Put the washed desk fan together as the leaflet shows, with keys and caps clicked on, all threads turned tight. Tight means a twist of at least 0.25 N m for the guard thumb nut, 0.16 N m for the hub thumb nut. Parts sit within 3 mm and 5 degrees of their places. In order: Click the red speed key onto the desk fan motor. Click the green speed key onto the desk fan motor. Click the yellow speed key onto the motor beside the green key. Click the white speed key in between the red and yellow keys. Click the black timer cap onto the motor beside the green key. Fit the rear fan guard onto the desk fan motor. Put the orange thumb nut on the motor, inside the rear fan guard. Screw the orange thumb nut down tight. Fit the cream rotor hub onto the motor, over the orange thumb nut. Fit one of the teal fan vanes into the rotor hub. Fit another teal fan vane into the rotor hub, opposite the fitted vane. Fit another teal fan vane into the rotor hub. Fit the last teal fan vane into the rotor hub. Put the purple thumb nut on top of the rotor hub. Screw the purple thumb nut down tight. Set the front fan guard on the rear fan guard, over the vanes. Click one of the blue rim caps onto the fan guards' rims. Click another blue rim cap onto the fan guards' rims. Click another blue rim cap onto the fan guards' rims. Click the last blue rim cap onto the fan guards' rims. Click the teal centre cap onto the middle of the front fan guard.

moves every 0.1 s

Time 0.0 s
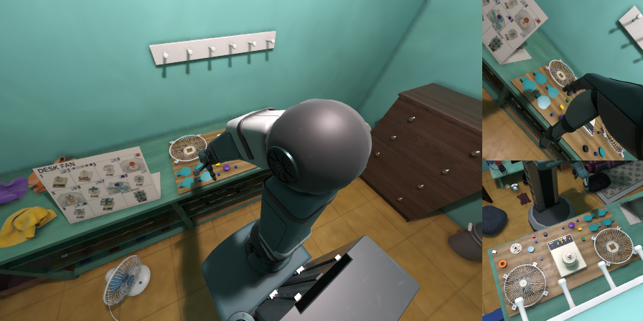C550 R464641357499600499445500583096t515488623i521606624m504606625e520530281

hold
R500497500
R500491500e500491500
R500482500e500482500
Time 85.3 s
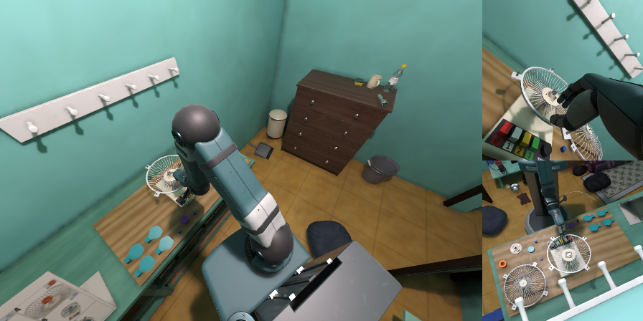C550 R422675362472593524431463562029t515524624i520568625m504568625e477554319

R501481499490500489500
R500488499494500493500
R500495500497500497500
R501500500499500499500
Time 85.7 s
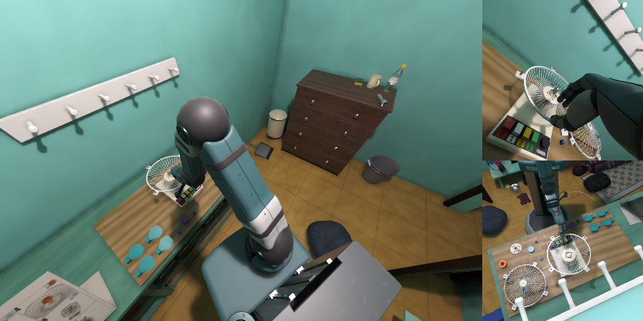C550 R422671362480597517428474564030t515524624i521570625m504569625e482547314

hold
hold
hold
hold
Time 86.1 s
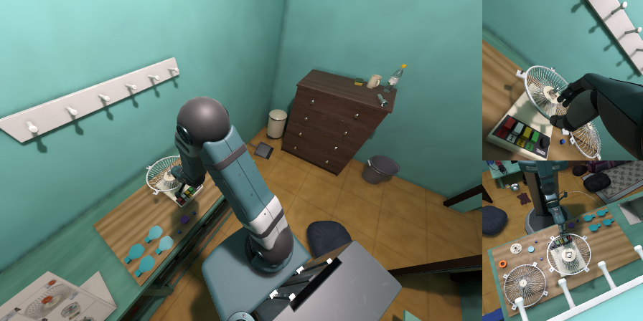C550 R423671362480597517428474564030t515524624i521570625m504569625e483547314

hold
R489502507502499503500t500488500i500512500m501513500
R479505514505499505500t500476500i500524500m501525500
R479508515504499505500t500472501i500528500m500525501
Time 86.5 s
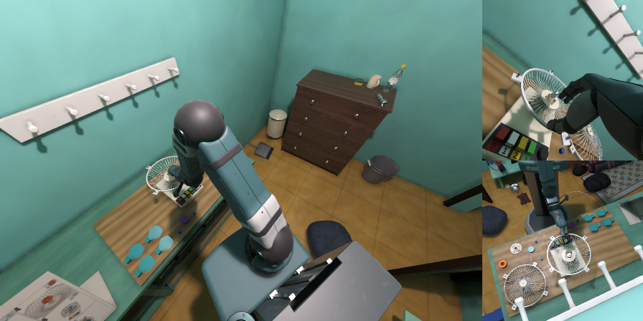C550 R417672365476595521428468562061t515509625i521586626m504585626e480550316

R486510510503500503500t500480500m500519500
R493513504
R497516502501500501500
R497511503
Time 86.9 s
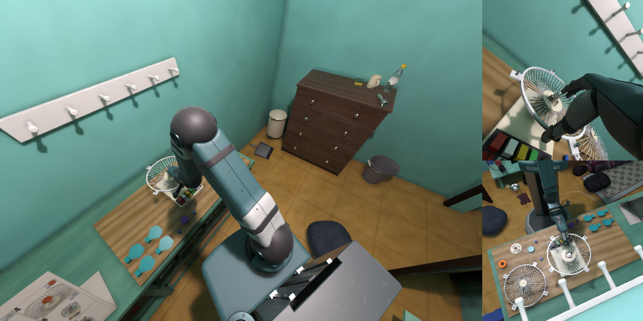C550 R414678367474594522429466562089t515495624i522599626m504599626e475555320

R496505505
R499501506500501500500
R504500508500502500500
R506499510500502500500
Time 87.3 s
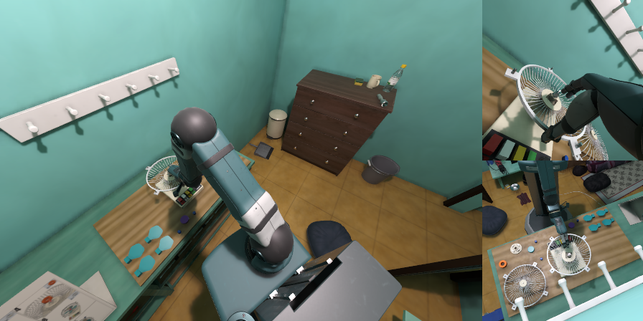C550 R414678370474594523430466563090t515494624i522599626m504599626e474557321

R506499510500502500500
R506500510500502500500
R505500510500502500500
R505500510500502500500
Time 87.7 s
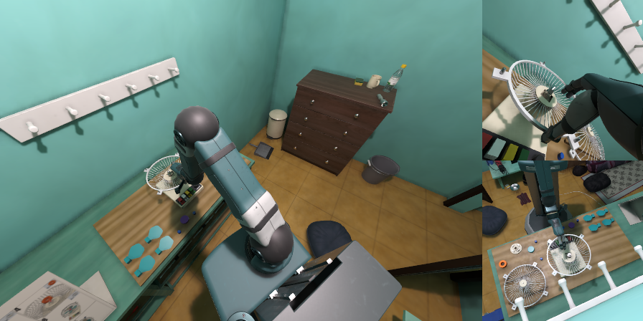C550 R416678374475594524432466565090t515494624i522599626m504599626e476557323

R505500511500502500500
R504500511500502500500
R503500511500502500500
R503500511500502500500
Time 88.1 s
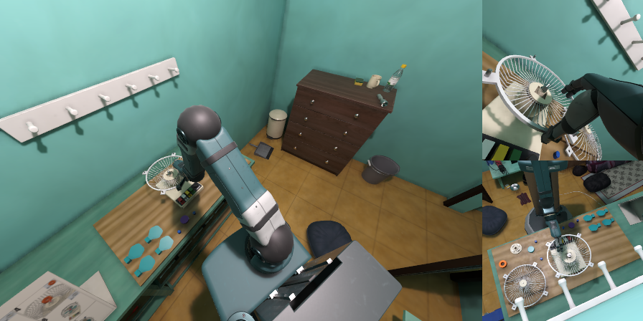C550 R418678379476594524434466567090t515494624i522599626m504599626e476558325

R503500510
R502500506500501500500
R502499502
R504499499
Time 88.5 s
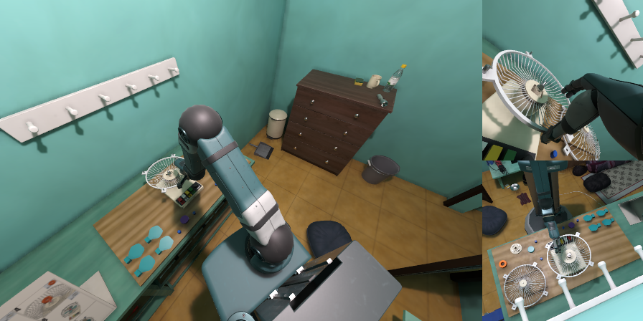C550 R419678381476594525435466568090t515494624i522599626m504599626e477558326

R507498498500501500500
R506493499
R504486499
R502483499
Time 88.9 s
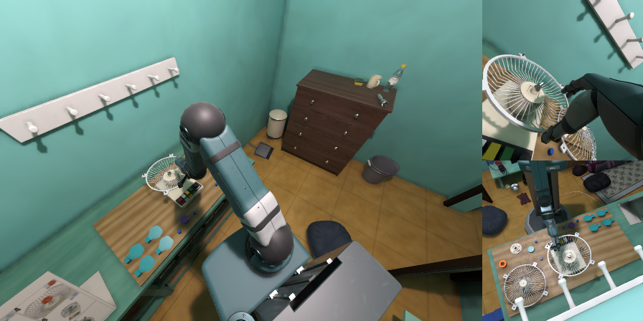C550 R421675380476594525436466568090t515494624i522599626m504599626e479555324

R502483499
R501490500
hold
hold
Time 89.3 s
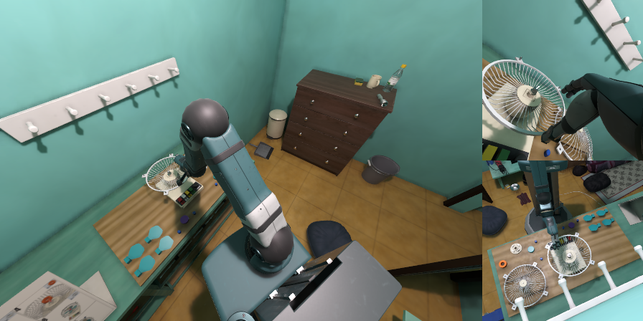C550 R421671380477594525436466568090t515494624i522599626m504599626e481552322

R500500500
R501500502
R501499513500502500500
R501499527500504500500
R501500538500505500500
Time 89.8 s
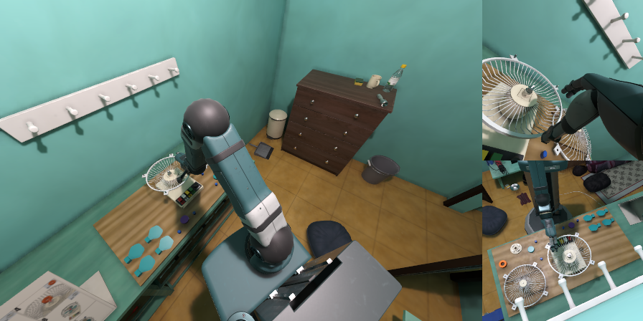C550 R421671386477594525437466570090t515494624i522599626m504599626e482553324

R502501543500505500500
R502504544501505500500
R502509538501505500500
R502515524
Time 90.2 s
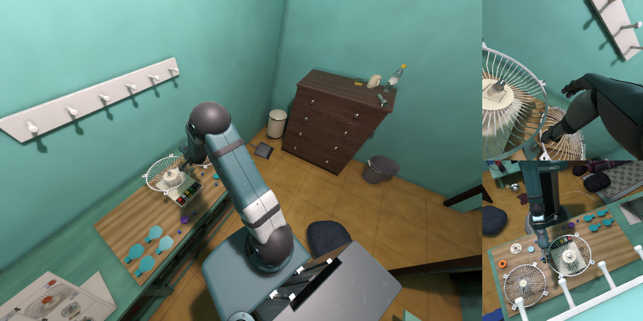C550 R421673403479594527442466574090t515494624i522599626m504599626e481559331

R502518509
R501517500
R501512497
R501507495500500500500
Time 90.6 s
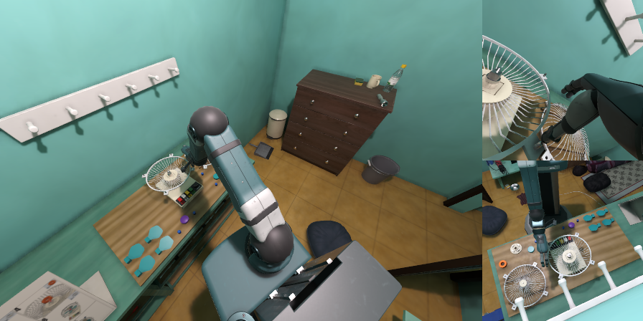C550 R422679405479594527443466575090t515494624i522599626m504599626e480564334

R502502493
R501500494
R501500498500500500500
R500500504
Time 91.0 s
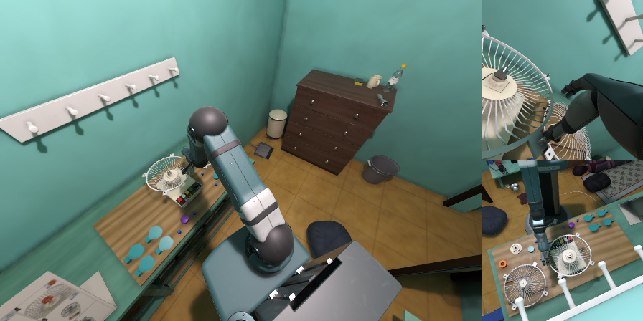C550 R422680403479594527443466575090t515494624i522599626m504599626e479564334

R499498507
R499492506
R500486504
R500482502
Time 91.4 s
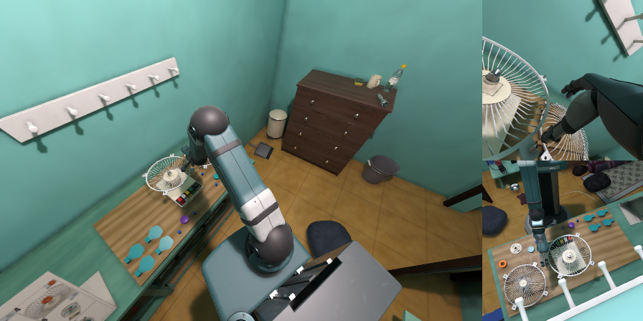C550 R422677405479594527443466575090t515494624i522599626m504599626e480563334

R500483501500500500500
R500489501
hold
hold
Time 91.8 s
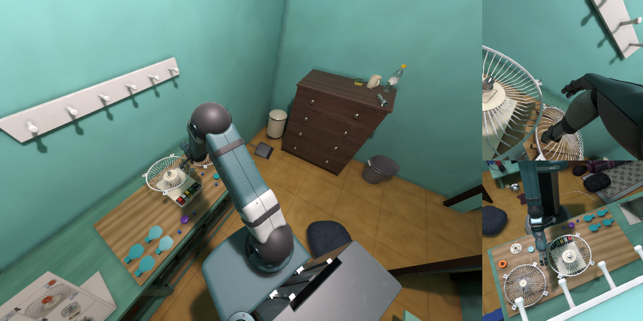C550 R422672405480594528443466575090t515494624i522599626m504599626e482560332

hold
R501494489
R503489477500498500500
R504494467500497500500
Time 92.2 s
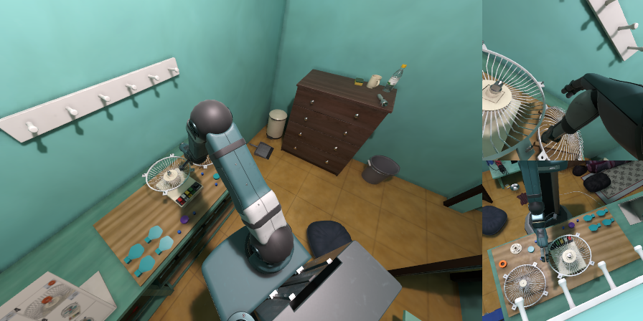C550 R423670399479594527442465574090t515494624i522599626m504599626e483557329

R504506464500497500500
R502517475
R501521489500499500500
R500519499
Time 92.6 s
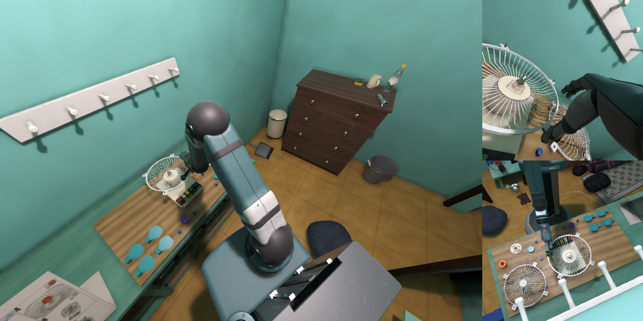C550 R424676391478594527440465572090t515494624i522599626m504599626e481557328

R499515502
R499508505
R500503507500501500500
hold
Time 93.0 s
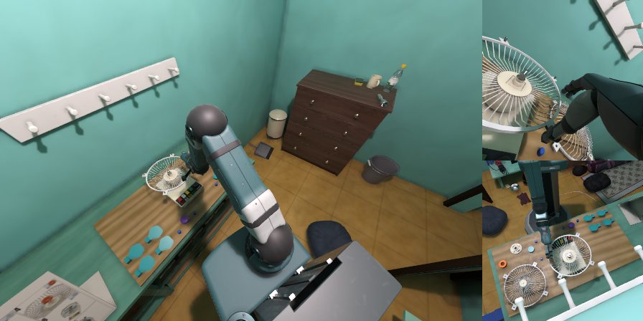C550 R424679392478594527440465572090t515494624i522599626m504599626e479560330

hold
R500500496
R501498493500499500500
R501492494
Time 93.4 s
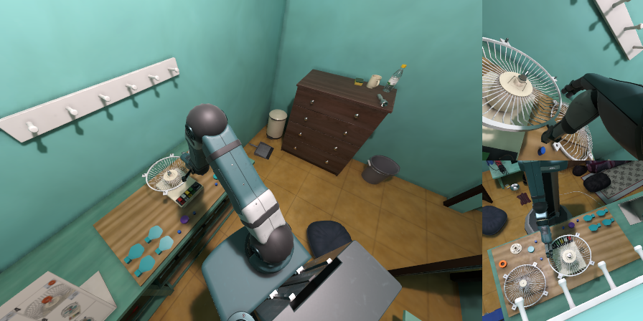C550 R424679391478594527440465572090t515494624i522599626m504599626e480560330

R501486496
R500483498
R500483498
R500489499
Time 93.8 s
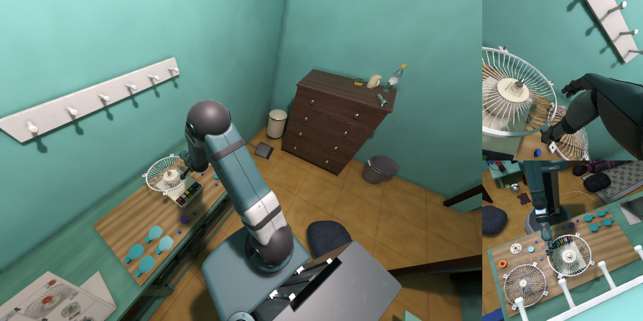C550 R424672390478594527440465572090t515494624i522599626m504599626e482555327

hold
hold
hold
R507497505499502499500t500512500i500489500m500489500
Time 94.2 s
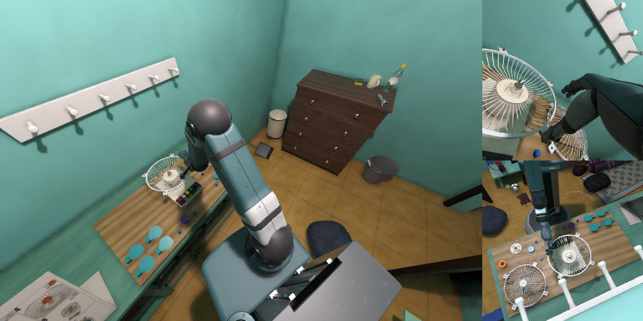C550 R424672390478594526440466572090t515494624i522599626m504599626e483555326

R516495512498504499500
R528502521497507498500t500511500i500490500m500489500
R537511529497509497500t500509500i500491500
R543519534495510496500t500504500i500496500m500495500
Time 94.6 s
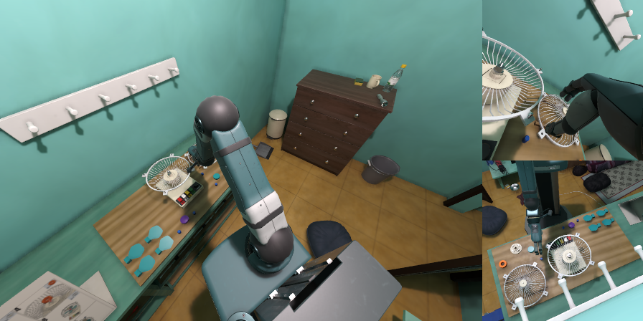C550 R436674400484596524447471580062t515509625i521585626m504587626e487555329

R545523536494511496500t500504500i500497500m500495500
R546525536493511496500t500500499i500501500m500499500
R546526535493511496500t500505499i500496499m500498499
R546527535493511496500t500502500i500499500
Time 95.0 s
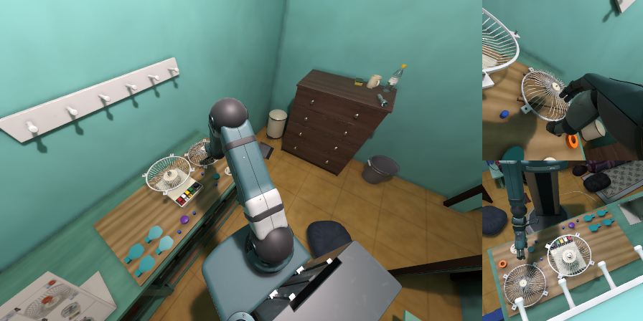C550 R455685414492598516459483590056t515512624i521582625m504583625e492561339

R546527535492510497500t500508500i500494499m500495499
R546528535492510497500t500499500i499500500m500499500
R546528535493510497500t500498500
R545528534494509498500i500502500
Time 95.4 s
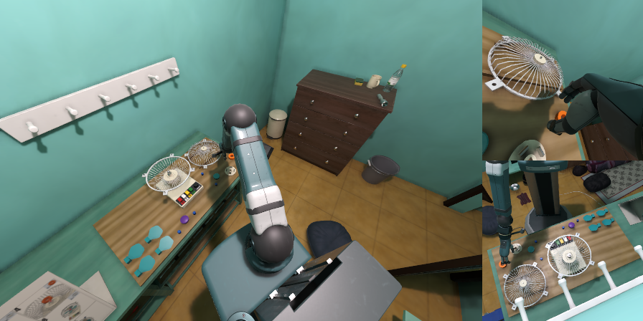C550 R471695427498600506471493595052t515514624i521581625m504581625e499572350

R543527532495508498500
R535523526496507499500
R526516519498505499500
R514508510
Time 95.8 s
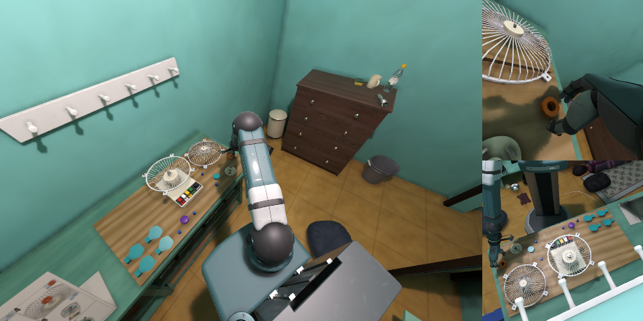C550 R485705437500600500480500598055t515512624i521582625m504581625e505583357

R506502503500501500500
hold
hold
R492508504501498500500
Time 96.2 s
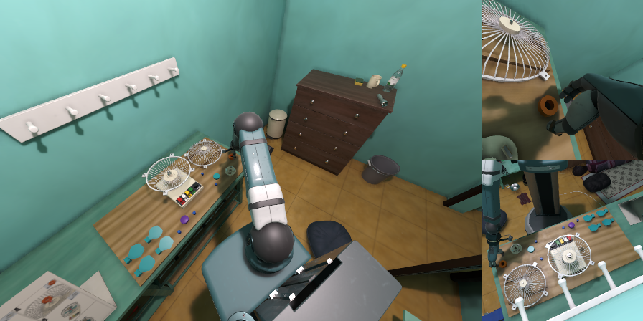C550 R486706438500600500481500598055t515512624i521582625m504581625e506583358

R486515507
R488519505500498500500
R495516502
R499510500
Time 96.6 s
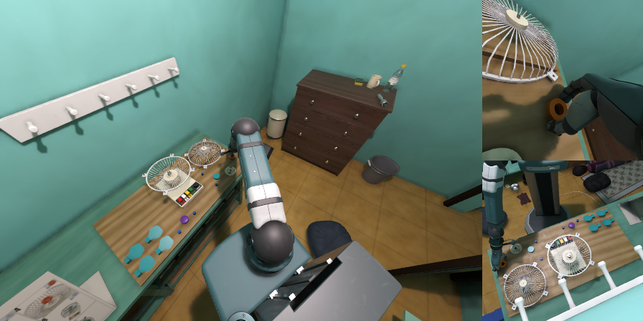C550 R482713440500600500479500598055t515512624i521582625m504581625e504590360

hold
hold
Rt500506500i500495500m500495500
hold
